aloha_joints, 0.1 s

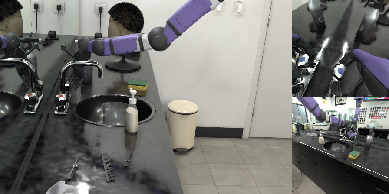R joints -77 36 49 25 -60 72, 202 640 62, -32 48 -82, 91 -10 -41, 67, tips 16 6 122, 21 88 123, 4 89 123, -12 89 119, -28 89 104. Torso joints 493. Camera -1613 425 730, 93 -8 -36, -6 -100 6
[-1.345, 0.624, 0.858, 0.442, -1.043, 1.261, 0.72, 0.016, 0.006, 0.122, 0.021, 0.088, 0.123, 0.004, 0.089, 0.123, -0.012, 0.089, 0.119, -0.028, 0.089, 0.104, 0.493]

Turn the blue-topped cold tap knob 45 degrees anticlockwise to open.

[-1.345, 0.624, 0.858, 0.442, -1.043, 1.260, 0.58, 0.014, 0.014, 0.122, 0.021, 0.077, 0.123, 0.004, 0.081, 0.123, -0.012, 0.080, 0.119, -0.028, 0.082, 0.106, 0.493]
